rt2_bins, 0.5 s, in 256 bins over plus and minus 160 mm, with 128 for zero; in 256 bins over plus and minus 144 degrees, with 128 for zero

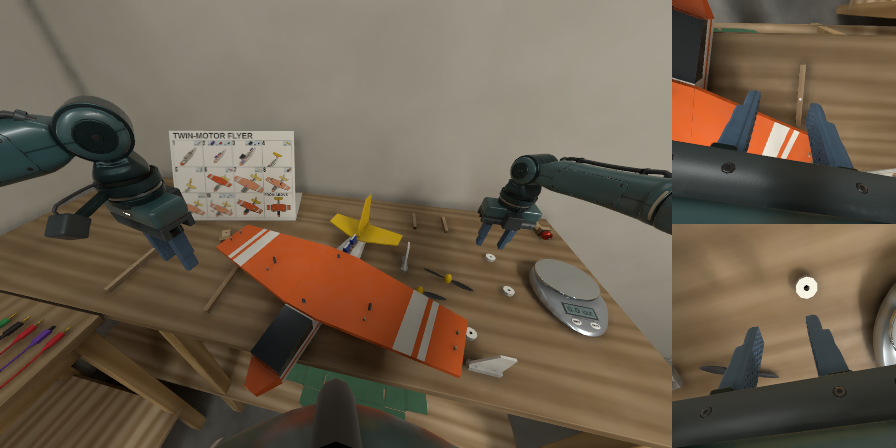R 568 -411 80, 2 1 -100, -26 -96 -1, 42. L 390 268 210, 1 -1 -100, 41 91 0, 45. Base. Head 0 38. Camera 116 0 494, 79 0 -62, 0 -100 0

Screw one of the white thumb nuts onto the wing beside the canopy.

0 136 107 109 128 129 124 158 128 128 128 128 128 128 151 128 128 128 128 128
